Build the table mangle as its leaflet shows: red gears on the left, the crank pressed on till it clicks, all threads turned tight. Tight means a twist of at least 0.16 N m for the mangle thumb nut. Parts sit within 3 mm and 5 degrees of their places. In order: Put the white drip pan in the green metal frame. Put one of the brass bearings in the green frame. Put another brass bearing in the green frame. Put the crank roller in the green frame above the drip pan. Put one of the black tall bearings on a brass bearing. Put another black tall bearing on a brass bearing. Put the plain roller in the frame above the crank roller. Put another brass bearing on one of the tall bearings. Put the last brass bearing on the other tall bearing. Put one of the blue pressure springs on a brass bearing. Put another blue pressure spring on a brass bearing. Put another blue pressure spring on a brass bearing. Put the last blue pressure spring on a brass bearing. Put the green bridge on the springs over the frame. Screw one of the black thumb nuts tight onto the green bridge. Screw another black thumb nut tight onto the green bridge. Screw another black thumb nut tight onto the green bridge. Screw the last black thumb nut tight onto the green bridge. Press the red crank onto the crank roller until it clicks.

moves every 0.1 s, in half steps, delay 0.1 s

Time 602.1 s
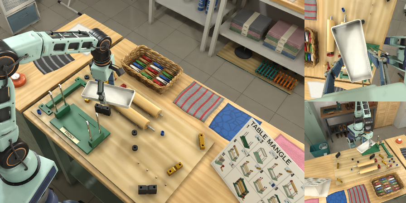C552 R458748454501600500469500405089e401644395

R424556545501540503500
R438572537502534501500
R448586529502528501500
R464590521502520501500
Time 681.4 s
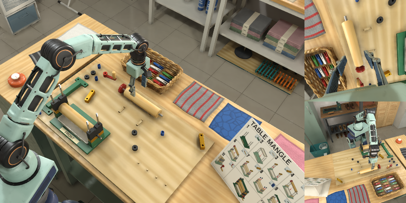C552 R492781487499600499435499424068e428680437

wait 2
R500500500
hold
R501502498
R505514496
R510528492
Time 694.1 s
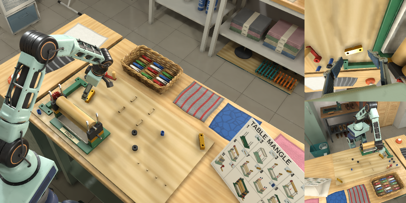C552 R430795493464593513462499407092e415669434

hold
R498516503
R497532505500498500500
R497542505
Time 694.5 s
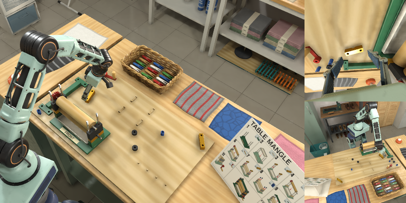C552 R430798494464593513463499407092e416671436

R501540503
R500532500
R500520500
R500510500
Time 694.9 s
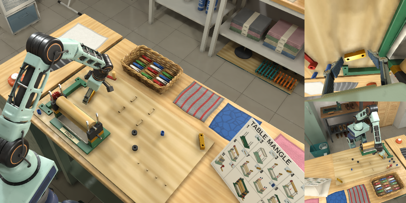C552 R430805494464593513463499407092e417674438

hold
hold
R499500502500500500474
hold
R500500500
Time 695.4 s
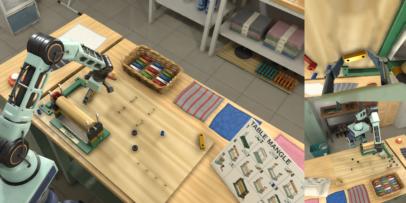C552 R430805494464593513463499407088e418675439

hold
hold
hold
hold
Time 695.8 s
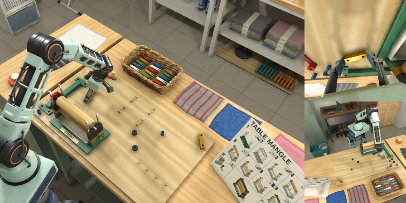C552 R430806494464593513463499407075e418675439

hold
R500480500
R500456500
R498424496
R497404493500502500500
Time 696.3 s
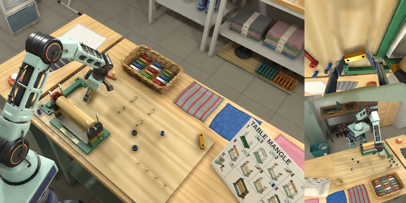C552 R430799494465593513463499407075e415670435

R495392490
R488392486500504500500
R483394478500506500500
R478396470499508502500
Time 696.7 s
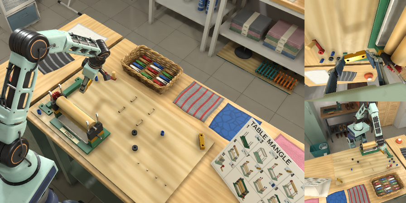C552 R428776492466593514460500408075e407657423

R472402462499510502500
R465408453499514502500
R455420443499516502500
R449432434500518500500
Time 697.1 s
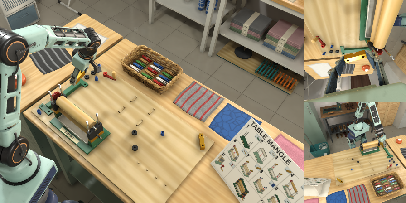C552 R421755483467593518452499412075e397646405

R446452430500518500500
R448470431499518502500
R456490441499518502500
R465506453499514502500
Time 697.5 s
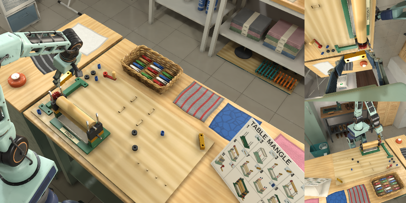C552 R410746468470593523440500420075e389641383

R476514469497508501500
R488516486
R496510495
hold
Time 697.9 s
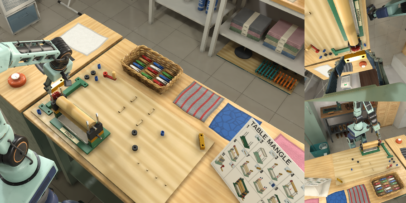C552 R406749462471593523435499424075e388641378

hold
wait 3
R497500501
R495502504
R492504505
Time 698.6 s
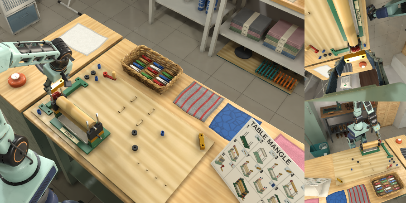C552 R405749462471593523436499423075e388641379

R491504507
R491504507501500503500
R492504505
R492502505
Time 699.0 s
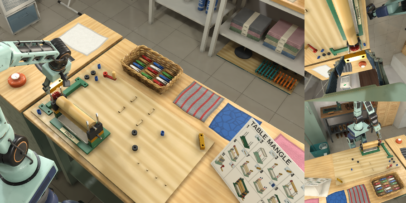C552 R403751464470593523436498423075e388641380

R492502505
R492504505
R492504505
R492504505
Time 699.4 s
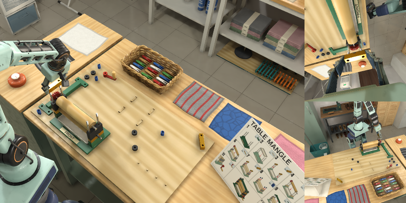C552 R401752465470593523436499423075e388641381

R495506504
R497510501
R500510500
R500510500
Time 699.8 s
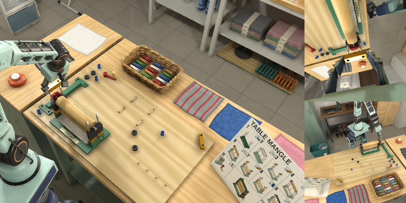C552 R401754465470593523436498423075e388641383

R500510500
R500508500
R500508500
R500508500
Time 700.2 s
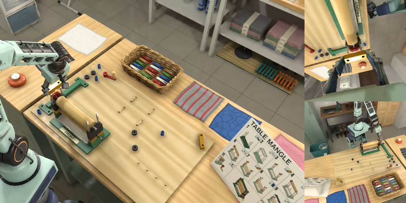C552 R401756465470593523436498423075e389641384

R500510500
R501510498
R501510498
R500506500
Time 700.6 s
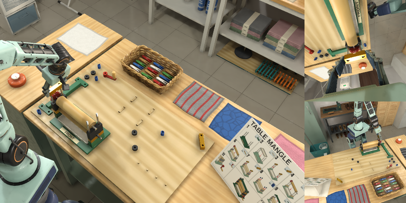C552 R401759465470593523436498423075e389641386

hold
R500498500
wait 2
R500514500
R500532500
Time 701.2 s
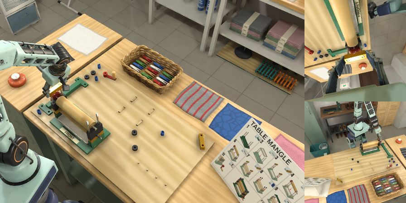C552 R401759465470593523436499423075e389641387

R500544500
R500544500
R500540500
R500532500
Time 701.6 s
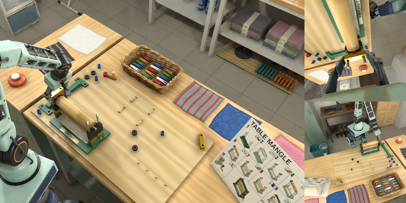C552 R401768465470593523436498423075e391642392

R500522500
R500514500
R500508500
hold
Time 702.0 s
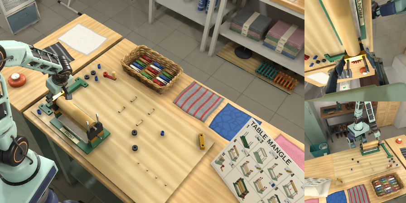C552 R401773465470593523436499424075e392643397

hold
R500500500
R500500500500500500513
hold
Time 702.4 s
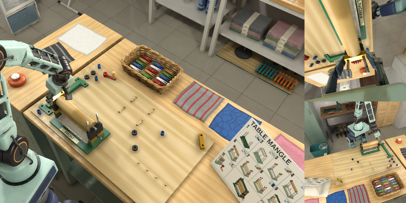C552 R401773465470593523436498424075e392643397

hold
hold
hold
hold
R500480500
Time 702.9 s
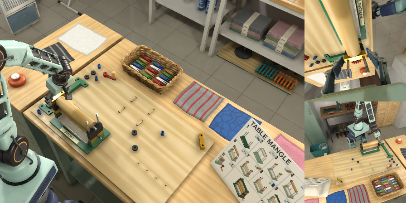C552 R401773465470593523436498424088e392643397

R500458500
R501436498
R500428500500500500504
R500434500
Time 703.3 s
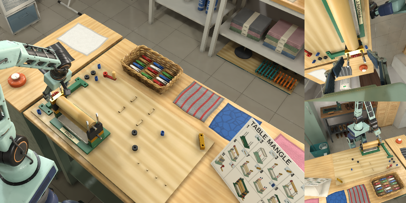C552 R401761465470593523436499424089e390641387

R503450499500498500500
R514472497500490500500
R532488493500478500500
R557502487497462501500
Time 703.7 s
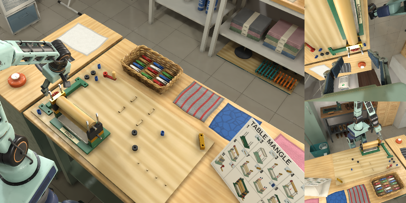C552 R403754465470593522440499420092e389641383

R578510484498448499500
R596516480500438500500
R603518476500432500500
R606520475498428499500
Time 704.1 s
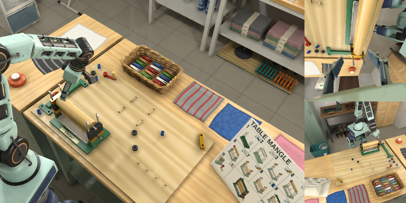C552 R424756460462592505483499401092e399645401

R603522476499428497500
R605522477499428497500
R608522476499428497500
R605524477498430499500
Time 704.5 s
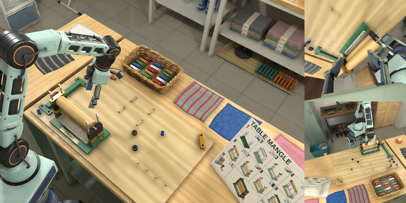C552 R447761455465592485537499407092e412654415

R605524477499428497500
R605524477501428498500
R607522478501428498500
R607524478499430497500
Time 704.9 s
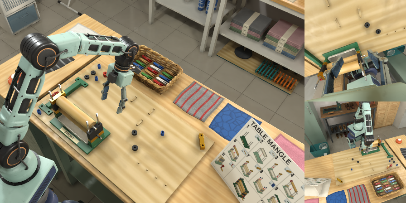C552 R470766450477592470579500439092e423663422

R607524478499428497500
R606524479499428497500
R606524479501428498500
R607526480501428498500
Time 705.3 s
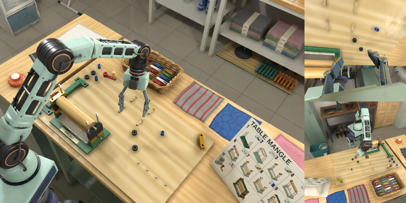C552 R493772445495592462599501488092e432670423

R607526480499428497500
R607526480500428496500
R607526480501428498500
R607526480501428498500
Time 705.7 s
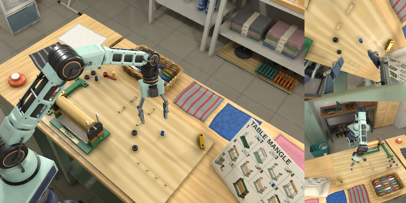C552 R513777441512593464594501534092e437674422

R606528482501428498500
R606526482502428497500
R604528483502430497500
R604530483501430498500
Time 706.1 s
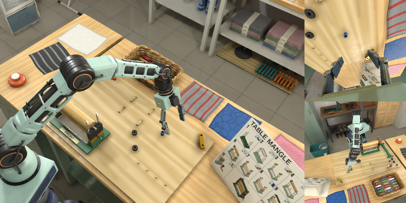C552 R536783436528593475564501577092e447678415

R600530485501434498500
R588526485502440497500
R574524489502448497500
R561522492501458498500
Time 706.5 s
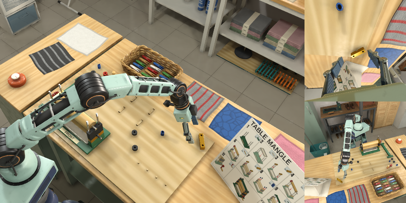C552 R558791432536593492518501598092e461689401

R550522495501468498500
R532518498501478498500
R517512499501486498500
R507506500
